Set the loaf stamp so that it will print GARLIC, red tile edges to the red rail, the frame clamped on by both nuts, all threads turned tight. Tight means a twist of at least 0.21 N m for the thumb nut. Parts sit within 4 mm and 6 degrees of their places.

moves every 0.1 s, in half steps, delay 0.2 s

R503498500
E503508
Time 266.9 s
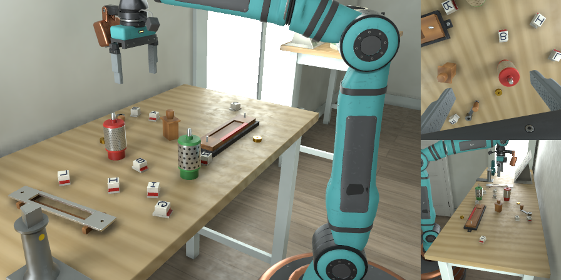C525 R455570498500600500441500419110

E510526
E516543
E516545
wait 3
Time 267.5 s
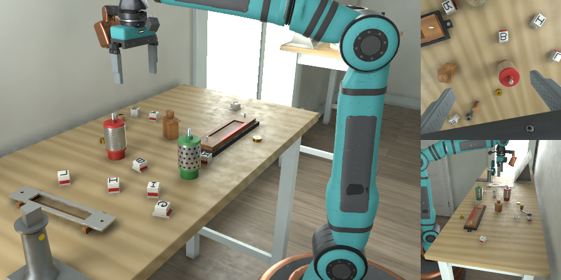C525 R455570498500600500441500419110

hold
hold
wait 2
R513508473500486510460
R522520445500468520460
R534532413502446530460
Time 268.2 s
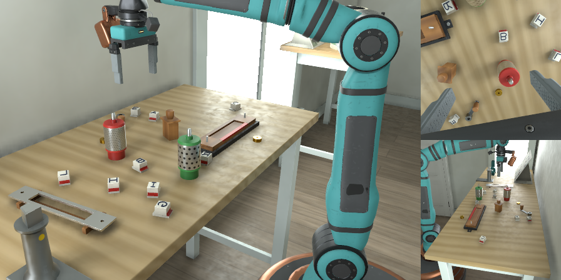C525 R455570498500600500441500419109

R538538396503430536467
R539544389507420535500
R541544390511414532500
R539546395513412526500
R539548396515410520500
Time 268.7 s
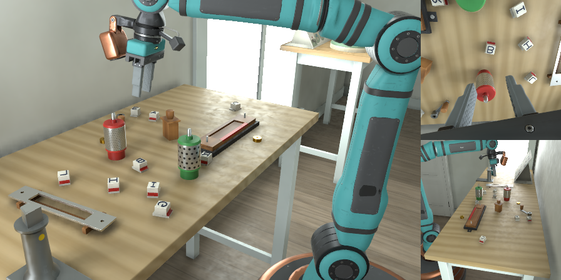C525 R462577480480598498481494402044

R540552398514408514500
R542554399513406510500
R542560399509406506500
R541566398504406502500
R539578400497408501500
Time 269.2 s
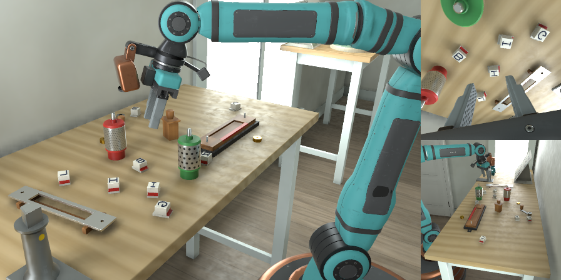C525 R469587460471595492539504408044

R536586403491410498500
R530592416484418498500
R522590432480432497500
R512580452483452498500
R506562469487472499500
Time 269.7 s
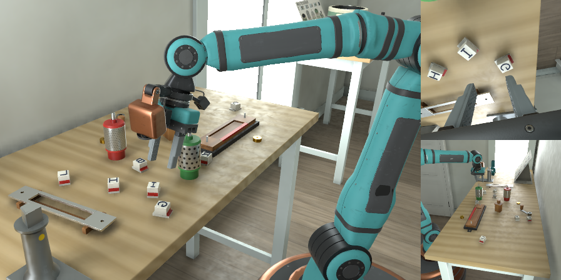C525 R477605439483595473589503455044

R503538484494486500500
hold
hold
hold
R502498499
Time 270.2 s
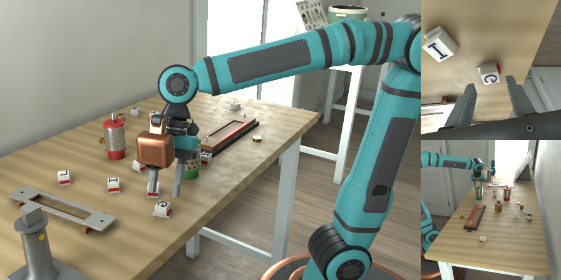C525 R478616434489592464596501471044

hold
hold
hold
R504496499
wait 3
R501514496500498500500
R497528490500496500500
R496538487
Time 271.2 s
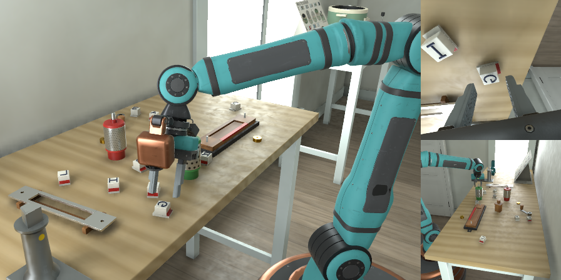C525 R478616433489592464596500471044

R496536487
R499526490
R500516494
R501508496
R501502498500500500476
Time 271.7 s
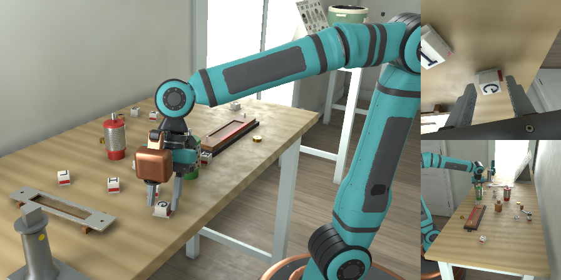C525 R477623431489592463596500473044

hold
hold
hold
R502492501
R502466501501500504500
R504434505504502507500
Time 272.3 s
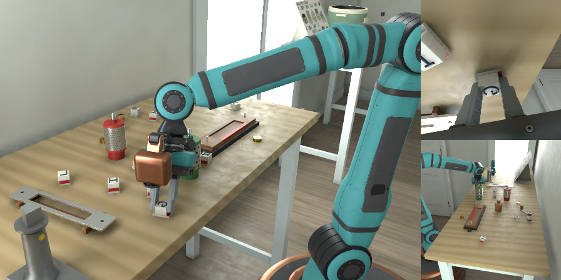C525 R477623431490593463596500473026

R506396513512506511500
R508372527516508514500
R514362546520510517500
R523366568520512519500
R536382592523512518500
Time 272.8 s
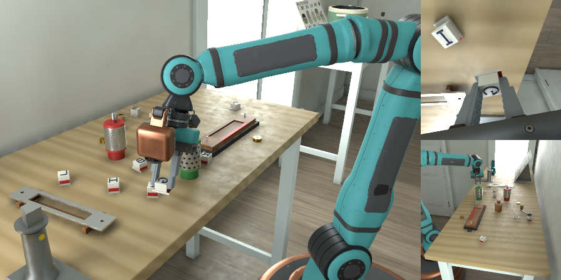C525 R477604434481594471595510470026

R544402612522514516500
R550428629522514514500
R556452639521514511500
R558474645521512509500
R562488647522512506500
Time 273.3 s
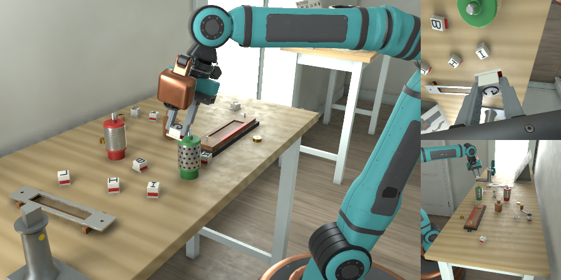C525 R486584457469594487590525463026

R562502648519512503500
R563512647518514501500
R561520643513512499500
R560526640509512496500
R559530634504510494500
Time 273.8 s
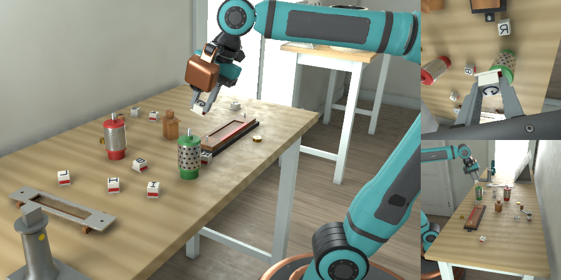C525 R498584488465594501586532459026

R558536628501510493500
R554538621496508493500
R553540615492506493500
R551544613487506493500
R551546611483504493500
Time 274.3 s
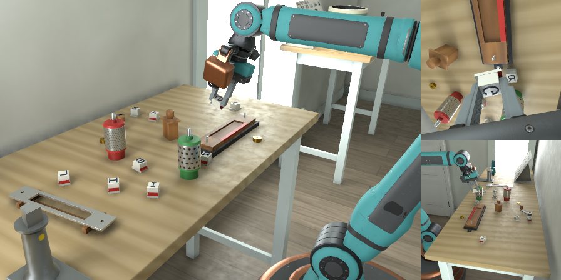C525 R510591514469595502584529454026

R550548610479504496500
R549554608475502496500
R549560606471502498500
R545568594469502500500
R538570580471502502500
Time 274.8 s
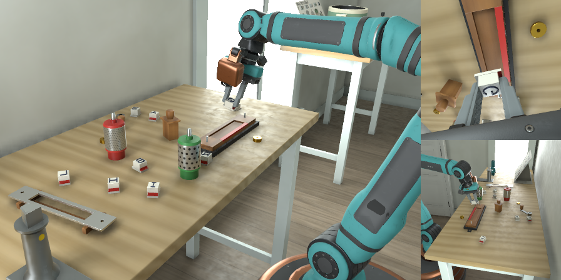C525 R519600534471595490584520449026

R527568554478500502500
R517560530487500501500
R507542510
R503522501
hold
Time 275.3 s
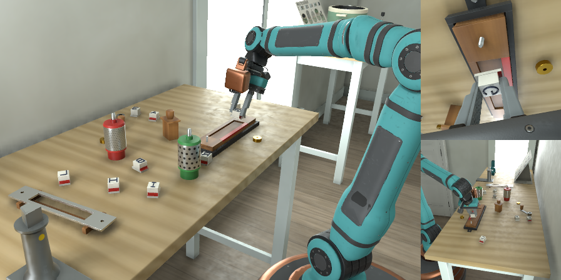C525 R525614548470592474583512446026

R502500499
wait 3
R500502500
R500504500
R501508502
R503506501
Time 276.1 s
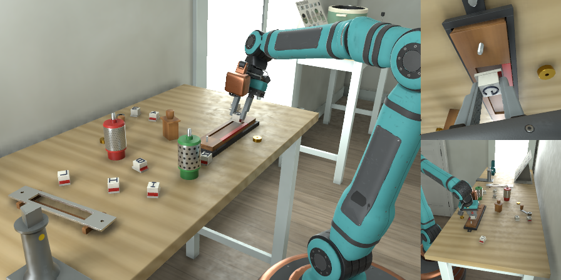C525 R525616548470592474583512446026

R503504498
R505502497499500498500
R503504498496500493500
R502504499492500488500
R499506503490500485500
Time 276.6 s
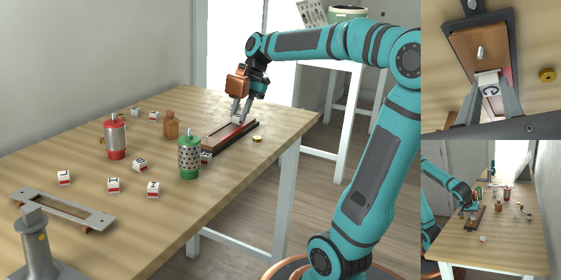C525 R525617548470592474583512446026

R499504503490500485500
R501504502
R503502501
R503500501
hold
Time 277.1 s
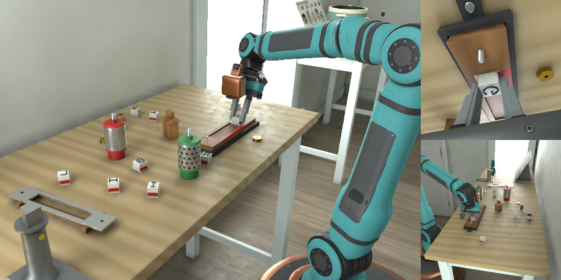C525 R525618548479592468584500445026

hold
R502498499500500500500
hold
R502498499500500500518
hold
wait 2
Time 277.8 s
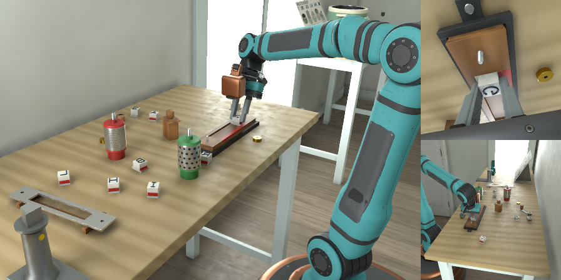C525 R525619548479592468584500445040

hold
R498480501504504499500
R493454504512508500500
R468436514526522500500
R436434527542538501500
R401446537548556505500
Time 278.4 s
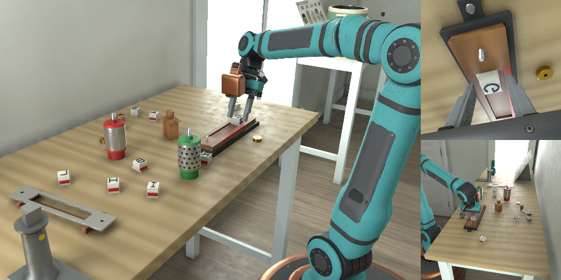C525 R524615549478593472582502443044

R377458546545570507500
R363472544529578514500
R356482544512584516500
R354494540494584520500
R352500538480582521500
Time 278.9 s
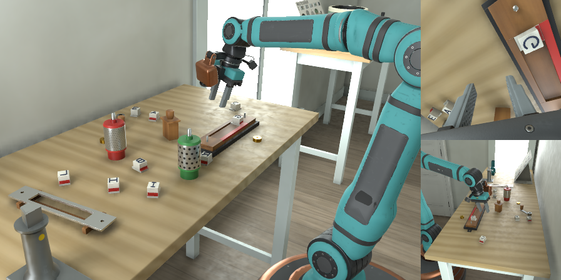C525 R503605557473596509550523417044

R354510534473578522500
R355518533468572524500
R371530527470562523500
R390540525474548522500
R421544516484534516500
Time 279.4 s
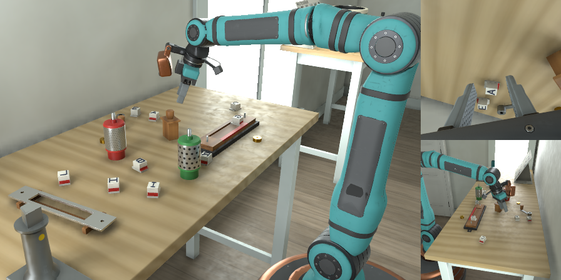C525 R472607565466593512494511401044

R449544511492520512500
R475534506
R490520502
hold
hold
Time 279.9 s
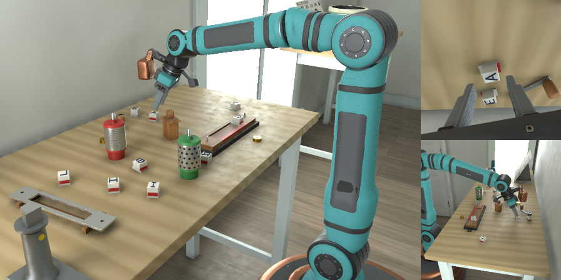C525 R459615568460591511474500403044

hold
R496512499
R488526501
R484536502
R485534504498500499500
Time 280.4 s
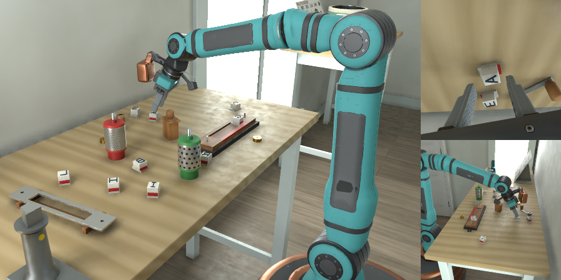C525 R458618569460591511474500403044

R490524503
R494516502
R498508499
R499504498501500502476
hold
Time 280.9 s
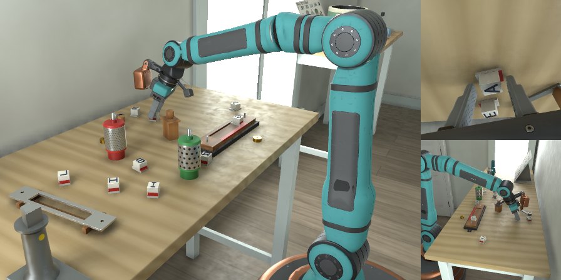C525 R455623569460591510474499403044

hold
hold
R502492499
R507468496503494497493
R517440493507488494504
R551420481516472490500
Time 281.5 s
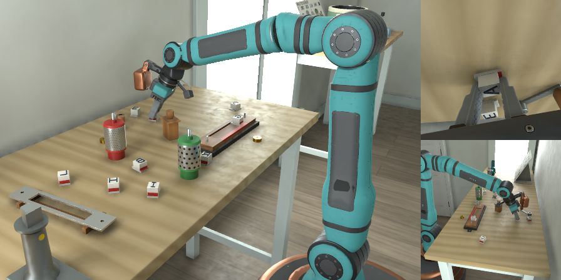C525 R455623569460591510474499403026

R587416469523458484500
R622428457531444482500
R639444452534434479500
R644462450533426481500
R647476446529422482500
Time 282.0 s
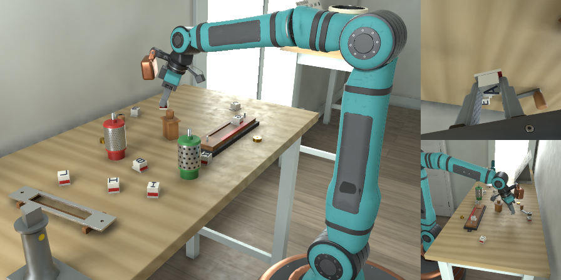C525 R469609564465593514500515401026

R648486443519420483500
R648496439506418487500
R646506434486420492500
R638516434471424498500
R618528440462434503500
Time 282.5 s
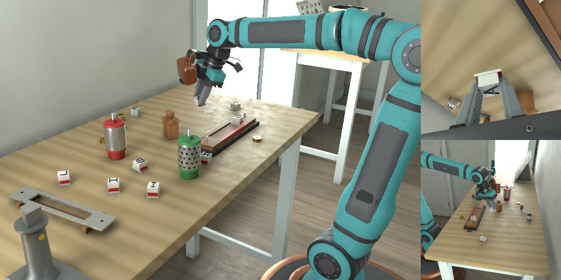C525 R500605553468594509555527421026

R592540450458448506500
R556546467467466505500
R528546481478482501500
R511532492490492500500
R505518497
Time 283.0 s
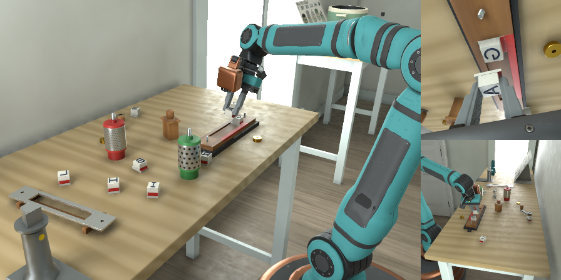C525 R520612542468591474582513444026

R502504499
hold
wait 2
R503502501
R505504504500498500500
R505508504
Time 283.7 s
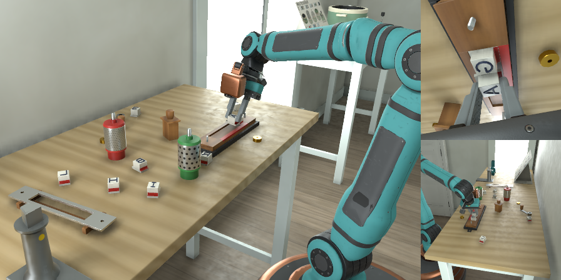C525 R521615542469590471583511445026

R504508502
hold
R505502497499500498500
R503502498497500495500
R502504499494500490500
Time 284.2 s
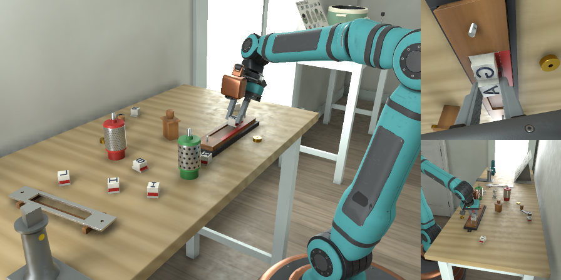C525 R521617542469590470584511446026

R500506500490500485500
R499506503490500485500
R502504503492500488500
R502502503
hold
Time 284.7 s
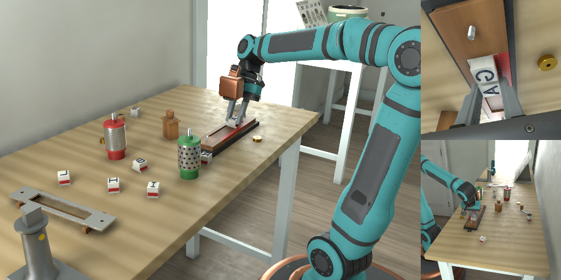C525 R521618543477591466584501446026

hold
R502498499500500500518
hold
hold
hold
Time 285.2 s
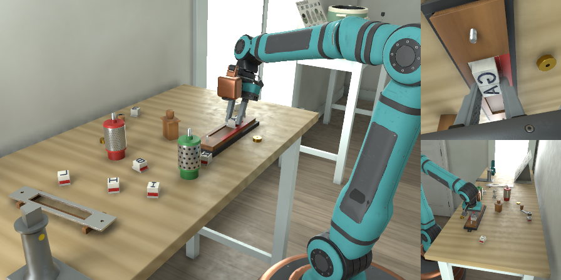C525 R522619543478591464584499446044

R502494499501502502500
R500472496507506500500
R499448487514516500500
R492438462529534500500
R486446437540552502500
R480462415538566504500
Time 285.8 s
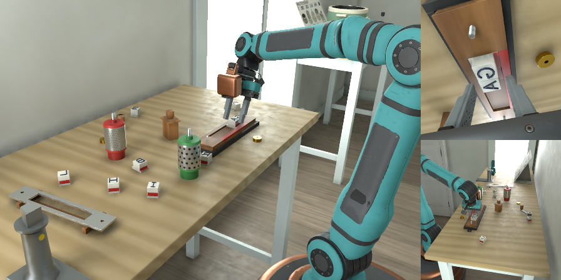C525 R521614542477592470581501442044

R478474407528574507500
R476484402513580512500
R476490398501584516500
R475496391491584520500
R475500390482582523500
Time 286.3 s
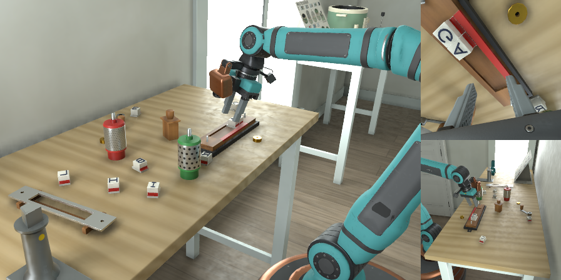C525 R517607525468595503544518412044

R475504394479576525500
R474506403480568527500
R474508411485560530500
R474512420488552531500
R472520428493546532500
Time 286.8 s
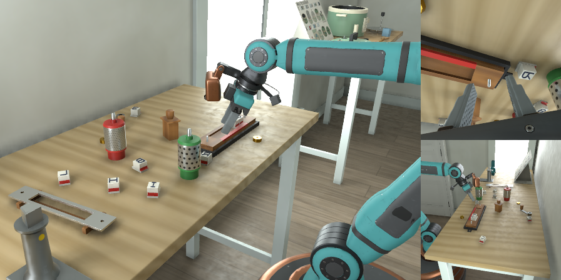C525 R512608504459590514488509401044

R470528438498540532500
R468534454501532527500
R469538476502520521500
R476530491500512511500
R486520498500504504500
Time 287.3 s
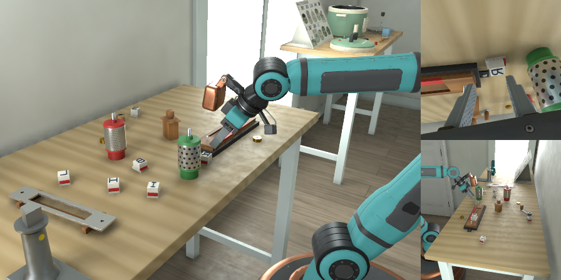C525 R506613491447580526457501410044

hold
hold
R500498500
hold
R498502501
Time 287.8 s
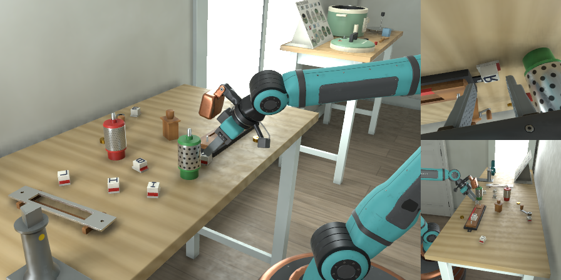C525 R503616491445578528454500411044

R489516505
R480528510500498500500
R476534510
R478530509
R483522506
R489512505
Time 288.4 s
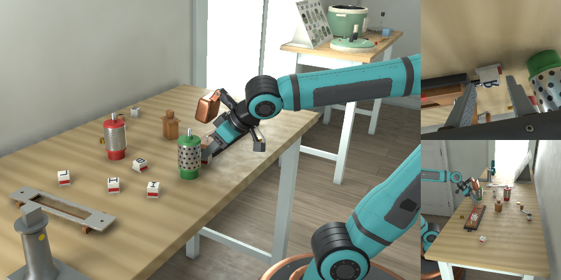C525 R500621492445579528455500411044

R495506503
R498502501500500500476
hold
hold
hold
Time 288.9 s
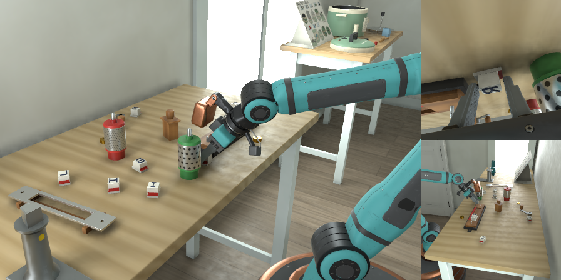C525 R499623493445579528455500411026

R500490500500496500500
R504464503499490494493
R508440512498480487504
R516430528499468480500
R522434545500456476500
R526442556503448475500
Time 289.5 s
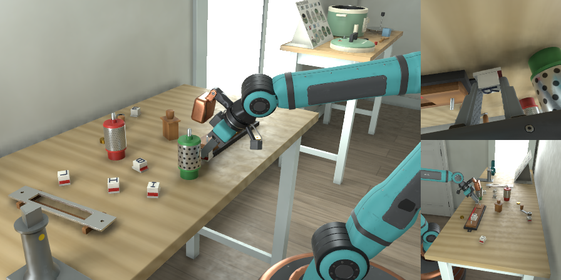C525 R499617494446581523461501408026

R529448566507442477500
R531456573512436479500
R533462580516430484500
R534468585517426487500
R535474588517424491500
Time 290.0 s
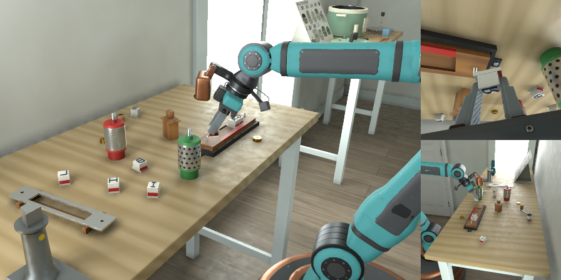C525 R505606507454589507501508400026

R536482587511424496500
R535490587504426499500
R534504584495426507500
R535520581484426512500
R529538567476432517500
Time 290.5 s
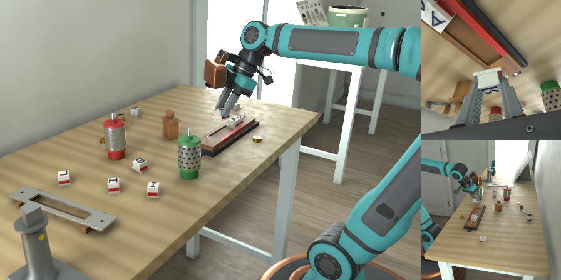C525 R512601525458590490552515416026

R523554546470442519500
R514562523471456516500
R509560508481472511500
R504542499489486506500
R502524496
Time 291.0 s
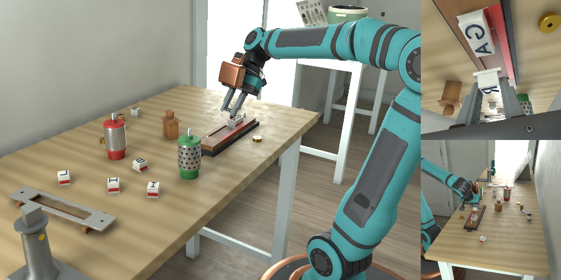C525 R517610536458580457581512443026

hold
hold
hold
R502498499
R503498501
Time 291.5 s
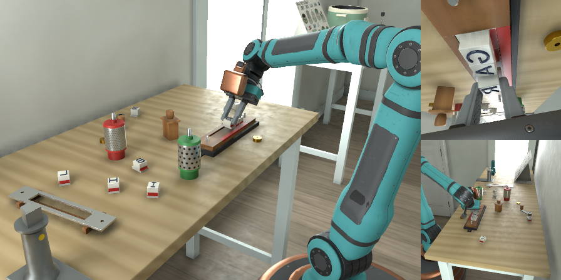C525 R517615536459578453583511445026

R504502502
R504504502
R503506501
R504506499
R505504497
R505504497498498497500
R503504498495498492500
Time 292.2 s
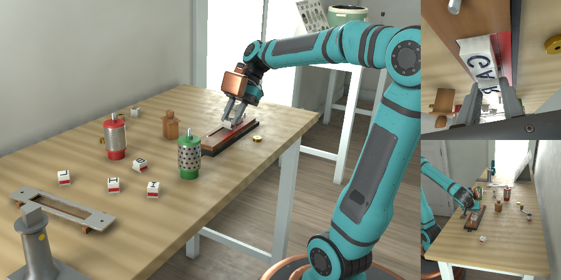C525 R517616536459578453583511445026

R500506500491500487500
R499504503489500483500
R499502503491500487500
R502502503
hold
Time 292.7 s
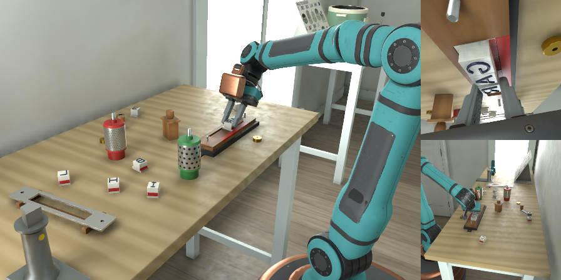C525 R518617537465578449584502445026

hold
hold
R502498499502500499518
hold
hold
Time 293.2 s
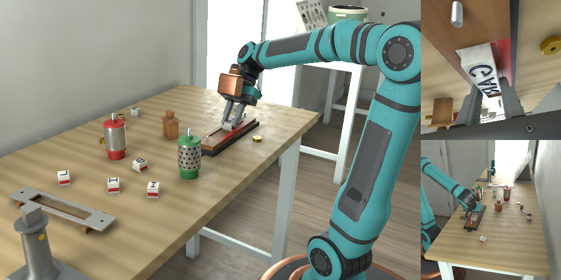C525 R518618537466578448584500446034

hold
R499492498
R495468496506502498500
R486444490513506499500
R463428476531512496500
R439428461544516495500
